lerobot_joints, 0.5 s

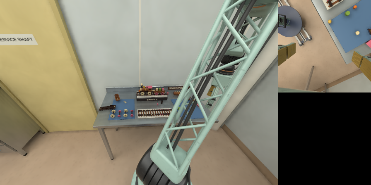R joints 100 22 113 0 45 -101, -85 -640 1218, 0 0 -100, 1 -100 0, 173. Torso joints 244. Base. Camera 31 138 1691, 48 -67 -57, -81 -58 0
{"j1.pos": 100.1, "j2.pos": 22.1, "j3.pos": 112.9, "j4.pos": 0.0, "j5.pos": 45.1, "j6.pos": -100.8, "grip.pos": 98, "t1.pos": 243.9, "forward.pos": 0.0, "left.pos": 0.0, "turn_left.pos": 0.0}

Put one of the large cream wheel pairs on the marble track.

{"j1.pos": 92.2, "j2.pos": 19.9, "j3.pos": 120.2, "j4.pos": -0.2, "j5.pos": 39.8, "j6.pos": -97.7, "grip.pos": 56, "t1.pos": 243.9, "forward.pos": 0.0, "left.pos": 0.0, "turn_left.pos": 0.0}
